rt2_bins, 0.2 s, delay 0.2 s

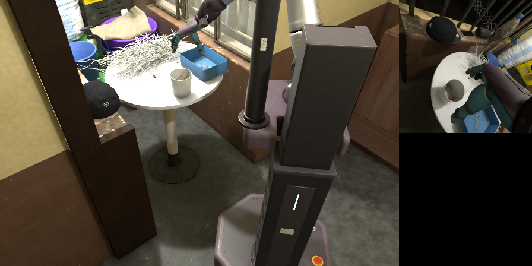R 391 423 957, 0 0 -100, 9 100 0, 96, tips 15 -12 123, 21 106 124, 4 106 125, -12 107 122, -27 102 104. Camera -778 197 1629, 72 12 -69, 14 -99 -2

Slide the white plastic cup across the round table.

1 128 128 128 128 128 128 0 128 128 128 128 128 128 128 128 128 128 128 128 128 128 128
